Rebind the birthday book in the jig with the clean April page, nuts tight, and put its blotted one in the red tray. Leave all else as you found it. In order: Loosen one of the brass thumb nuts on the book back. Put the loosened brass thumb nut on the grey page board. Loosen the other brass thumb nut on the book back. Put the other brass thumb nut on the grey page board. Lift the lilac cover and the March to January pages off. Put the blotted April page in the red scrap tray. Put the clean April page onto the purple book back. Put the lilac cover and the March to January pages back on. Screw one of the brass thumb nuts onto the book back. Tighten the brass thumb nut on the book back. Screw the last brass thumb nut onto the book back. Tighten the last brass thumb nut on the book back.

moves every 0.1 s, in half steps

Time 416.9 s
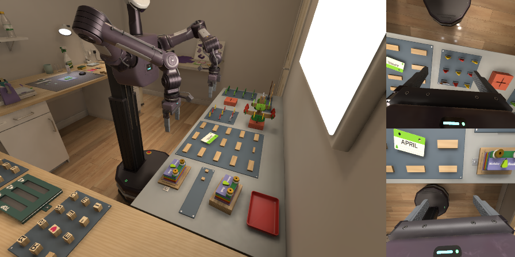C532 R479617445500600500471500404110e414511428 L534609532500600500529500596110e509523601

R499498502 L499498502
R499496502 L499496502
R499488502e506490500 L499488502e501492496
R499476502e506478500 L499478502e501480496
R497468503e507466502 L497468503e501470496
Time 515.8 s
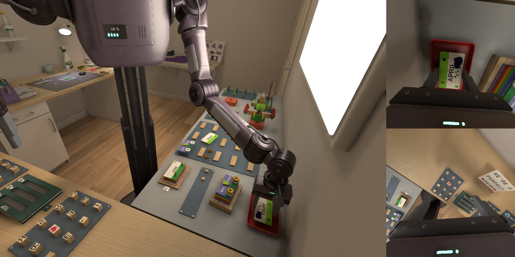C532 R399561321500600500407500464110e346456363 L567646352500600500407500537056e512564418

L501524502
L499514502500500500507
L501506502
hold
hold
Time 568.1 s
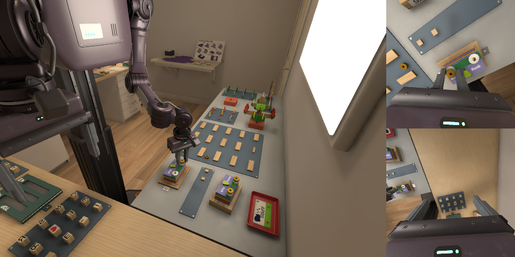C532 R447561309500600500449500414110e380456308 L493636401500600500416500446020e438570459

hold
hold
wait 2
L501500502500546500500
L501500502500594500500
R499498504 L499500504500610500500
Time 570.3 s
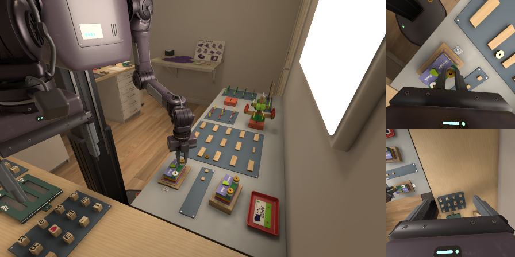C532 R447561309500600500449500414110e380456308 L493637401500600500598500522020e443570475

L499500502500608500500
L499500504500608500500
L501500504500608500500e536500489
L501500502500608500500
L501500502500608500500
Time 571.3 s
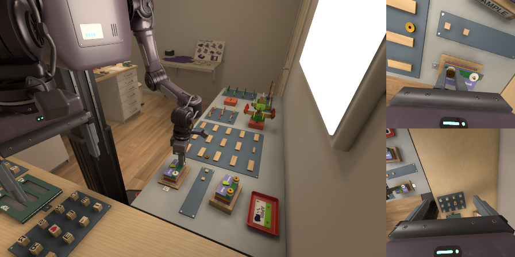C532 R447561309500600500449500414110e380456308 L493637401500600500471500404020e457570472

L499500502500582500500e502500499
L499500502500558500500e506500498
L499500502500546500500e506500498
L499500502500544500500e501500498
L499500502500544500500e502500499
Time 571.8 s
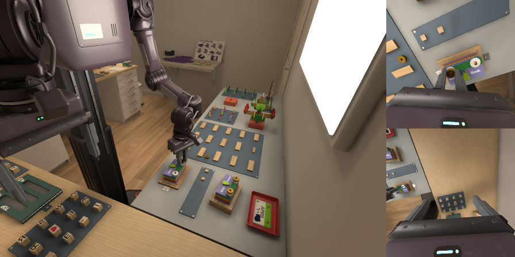C532 R447561309500600500449500414110e380456308 L493637401500600500423500437020e457569472

L499500502500544500500e506500498
L499500502500544500500e503500497
L501500502500542500500e499500498
L499500502500528500500
hold
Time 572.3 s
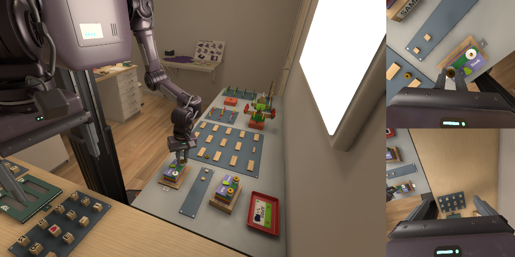C532 R447561309500600500449500414110e380456308 L493637401500600500405500468021e457569472

hold
L499500502500500500510
L499500502500500500509
hold
hold
hold
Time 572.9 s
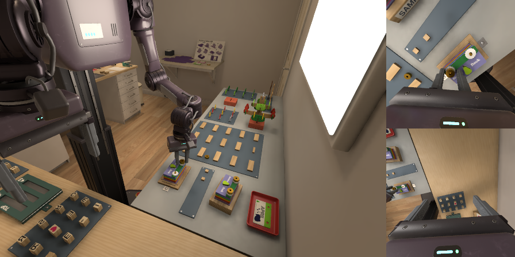C532 R447561309500600500449500414110e380456308 L493637401500600500405500469030e457569472

hold
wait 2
L501480502498494499500e472506483
L504466505498482499500e445508471
L510476514500448500500e450504482
L520492519500414500500
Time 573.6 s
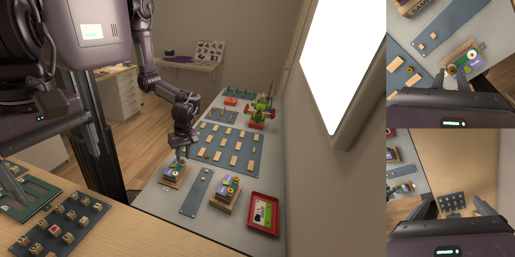C532 R447561309500600500449500414110e380456308 L494632402500600499413500451030e449571469

L527500525500396500500
L528500525500392500500
L526500523500390500500
L526498523500390500500
L526498523500390500500
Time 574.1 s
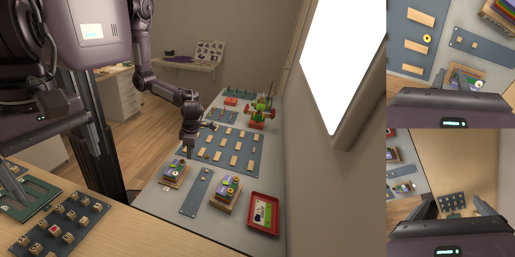C532 R447561309500600500449500414110e380456308 L502632408499600500498500400030e443571471

L526498523499390498503
L526500523499390498500
L528500525500390500500
L528498523500390500500
L526498523500390500500
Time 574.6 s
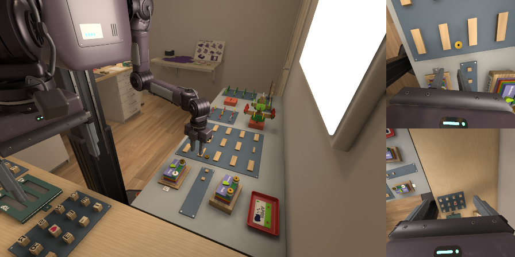C532 R447561309500600500449500414110e380456308 L509632414500600500587500450033e441570472

L526500523500392500500
L526500523500392500500
L526498523502390499500
L528498523502388499500
L528500523499390498500
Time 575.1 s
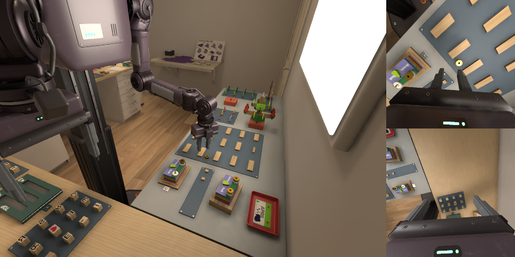C532 R447561309500600500449500414110e380456308 L517632419500600500586500551033e442571470

L526502523499396498500
L518516519500420500500
L512532511500448500500
L504542507500474500500
L501542504
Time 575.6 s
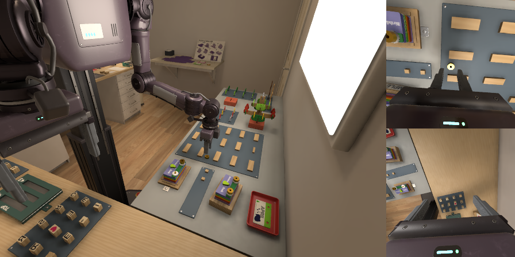C532 R447561309500600500449500414110e380456308 L521639423500600500537500593033e443571466

L501526502
hold
hold
hold
L499512502
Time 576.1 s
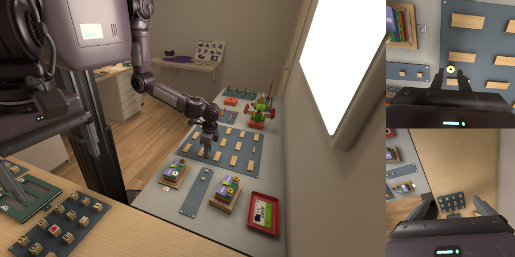C532 R447561309500600500449500414110e380456308 L522642423500600500537500593033e443571465

L499524502e503500482
L499528502
L499526502
L501514504
hold
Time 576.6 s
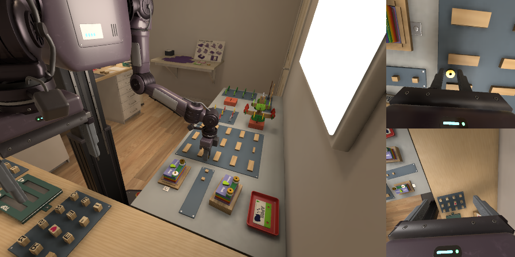C532 R447561309500600500449500414110e380456308 L522648423500600500537500593033e444570462

L499498502
L499500502500500500480
hold
hold
hold
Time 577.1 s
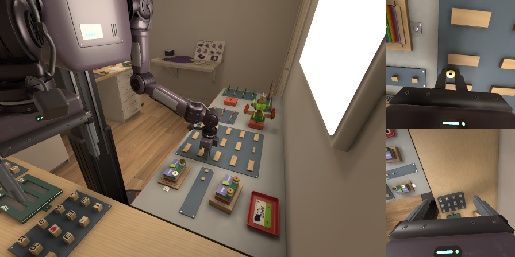C532 R447561309500600500449500414110e380456308 L521649423500600500537500593020e444570462

L499498502
hold
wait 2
L499490502
L499480502
L499476502
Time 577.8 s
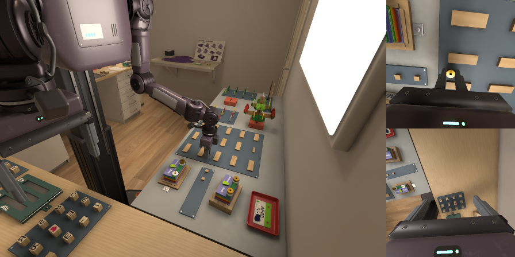C532 R447561309500600500449500414110e380456308 L521646423500600500537500593020e443571463

L499478502
L499486502
hold
hold
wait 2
Le504500513
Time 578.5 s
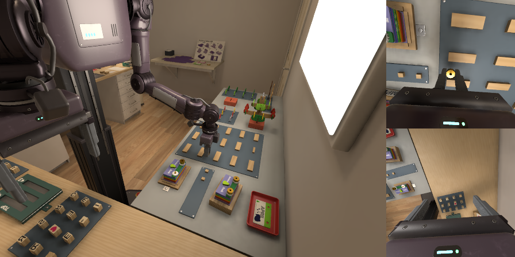C532 R447561309500600500449500414110e380456308 L521643423500600500537500593020e443571464

hold
Le507500517
hold
Le510500514
hold
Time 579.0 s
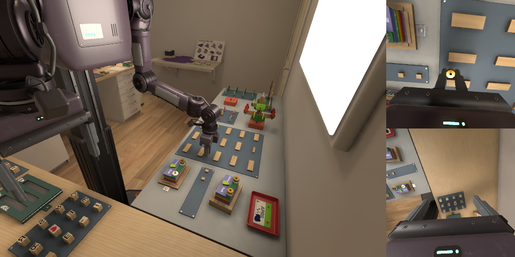C532 R447561309500600500449500414110e380456308 L521643423500600501537499593020e445571469

L501492502e512500511
L500470500
L499450502498494501500
L487448491498478501500
L475458478500458500500
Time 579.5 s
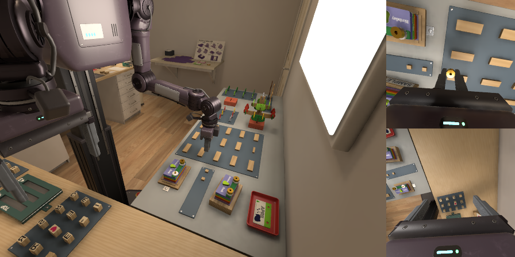C532 R447561309500600500449500414110e380456308 L520634422500600500526500597020e443571469

L461476460500428500500
L451492448500404500500
L445498444500394500500
L443500444500392500500
L443500444498390501500
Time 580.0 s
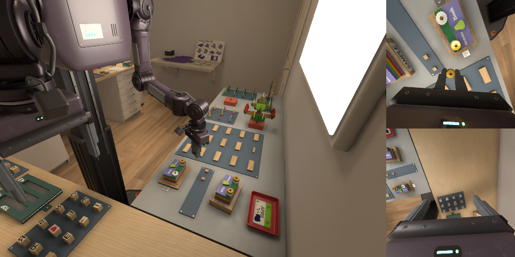C532 R447561309500600500449500414110e380456308 L506632407500600500437500578020e443571471

L445498444498390501500
L445498442498390501500
L445500444500392500500
L445498444500394500500
L449500449501400502500
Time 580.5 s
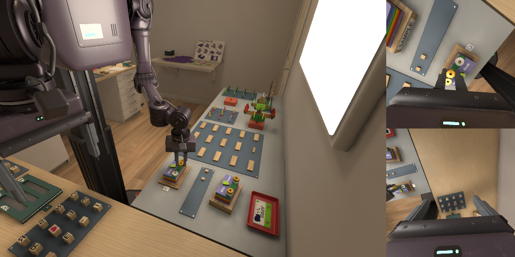C532 R447561309500600500449500414110e380456308 L491632390500600500401500486020e446571463

L464508465501428502500e494496460
L480512481500460500500e486496475
L490508495499484498500e489498485
hold
L499498504498500501500
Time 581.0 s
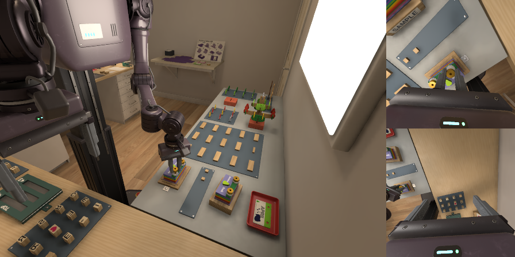C532 R447561309500600500449500414110e380456308 L487634386501600500408501460020e444570457

hold
hold
L499504502
L501506502
L501508502
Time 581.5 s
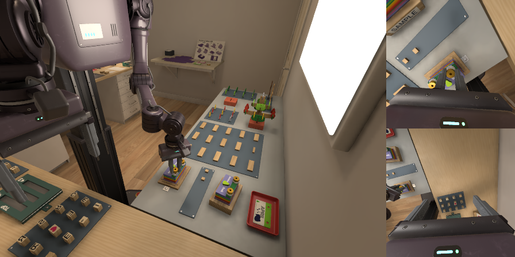C532 R447561309500600500449500414110e380456308 L487635386500600500408500460020e443570456

L499506502
L499504502
L499502502500498500500
hold
hold
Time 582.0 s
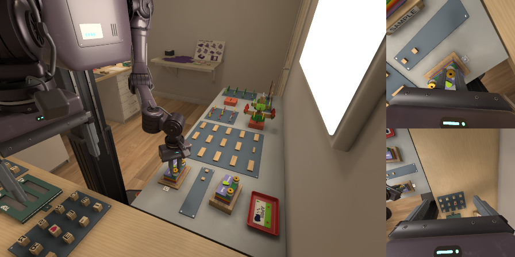C532 R447561309500600500449500414110e380456308 L487636386500600500409500459020e442569455

L499500502500550500500
L499500502500600500500
L499500504499616498500
L499500504499618498500
L501500502500618500500
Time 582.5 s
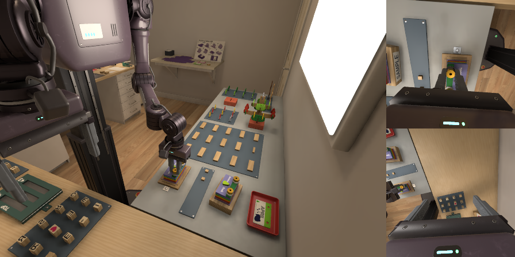C532 R447561309500600500449500414110e380456308 L487636386500600500413500550020e444570462

L501500502500616500500
L499500502499616498500
L499500502499616498500
L499500502500616500500
L499500502500616500500
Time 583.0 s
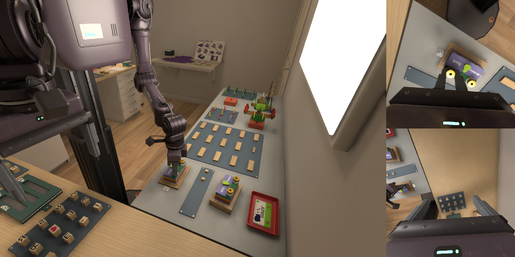C532 R447561309500600500449500414110e380456308 L487636386500600500496500600020e445571466

L499500504500616500500
L499500504500616500500
L501500502500616500500
L501500502500616500500
L501500502500618500500
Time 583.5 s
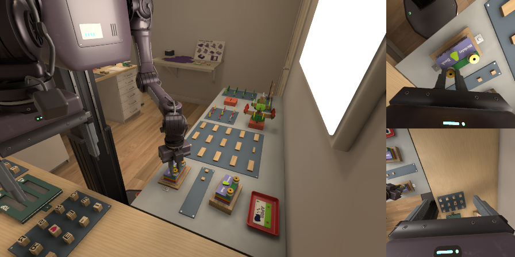C532 R447561309500600500449500414110e380456308 L487636386500600500593500537020e448571466

L501500502500616500500
L501500502500616500500e531498486
L499500502500616500500
L499500502500616500500
L501500502500618500500
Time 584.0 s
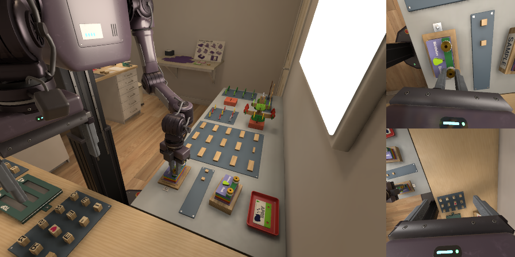C532 R447561309500600500449500414110e380456308 L487636386500600500574500433020e456570463

L501500502500618500500
L501500504500616500500
L499500504500616500500e530492495
L499500504500616500500e508498498
L499500502500616500500e503500497
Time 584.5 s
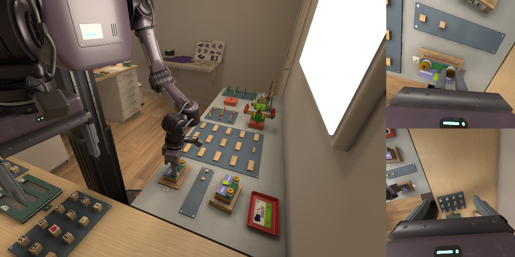C532 R447561308500600500449500414110e380456308 L487636386500600500471500404020e464568462

L499500502500618500500e507498496
L499500502500618500500e503498497
L499500502500608500510e499500498
L499500502500566500500
L499500502500524500500e501500498
